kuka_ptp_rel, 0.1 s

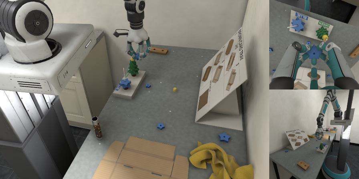R joints -63 41 114 0 25 17, 276 422 975, 0 1 -100, 70 72 1, 31, tips 0 -24 146, 23 -7 146, 14 19 146, -14 19 146, -22 -7 146. Torso joints 867. Base. Camera 507 -533 1568, -21 74 -64, 97 21 -7

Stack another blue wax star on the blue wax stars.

PTP_REL {A1 -0.43, A2 -3.20, A3 3.95, A4 0.00, A5 -0.74, A6 0.43}
GRIP(16.5)
